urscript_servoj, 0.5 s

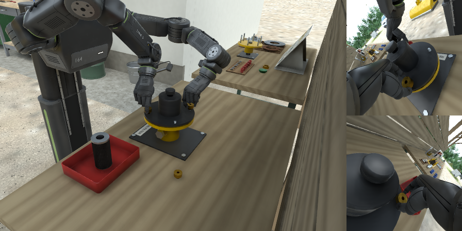R joints 121 -1 -132 106 100 -80 158, 451 -53 138, 0 0 -100, 40 -92 0, 11, tips 12 23 104, 13 56 105, 5 37 53, -8 36 47, -18 35 43. L joints 87 22 -95 58 129 -77 -85, 567 62 138, -1 -2 -100, 42 91 -2, 12, tips 11 -23 104, 13 -57 105, 5 -38 53, -9 -35 47, -18 -35 43. Torso joints 756. Base. Camera 906 -682 572, -42 75 -51, 86 51 4
servoj([2.1126, -0.0124, -2.2966, 1.8477, 1.7382, -1.3915, 2.7660]) # right
rq_move(220) # right
set_thumb([0.012, 0.023, 0.104]) # right
set_index([0.013, 0.056, 0.105]) # right
set_middle([0.005, 0.037, 0.053]) # right
set_ring([-0.008, 0.036, 0.047]) # right
set_little([-0.018, 0.035, 0.043]) # right
servoj([1.5224, 0.3768, -1.6654, 1.0151, 2.2574, -1.3444, -1.4844]) # left
rq_move(218) # left
set_thumb([0.011, -0.023, 0.104]) # left
set_index([0.013, -0.057, 0.105]) # left
set_middle([0.005, -0.038, 0.053]) # left
set_ring([-0.009, -0.035, 0.047]) # left
set_little([-0.018, -0.035, 0.043]) # left
set_torso([0.756])
set_base([0.000, 0.000, 0.0000])

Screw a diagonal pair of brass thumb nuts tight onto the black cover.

servoj([2.1910, 0.0557, -2.3448, 2.0568, 1.4233, -1.1961, 2.5423]) # right
rq_move(255) # right
set_thumb([0.012, 0.026, 0.104]) # right
set_index([0.013, 0.054, 0.104]) # right
servoj([1.5947, 0.5508, -1.7720, 1.3699, 2.1166, -0.9209, -0.8834]) # left
rq_move(255) # left
set_thumb([0.012, -0.026, 0.104]) # left
set_index([0.013, -0.055, 0.104]) # left
set_ring([-0.009, -0.036, 0.047]) # left
set_little([-0.018, -0.035, 0.042]) # left
set_base([0.000, 0.000, -0.0001])
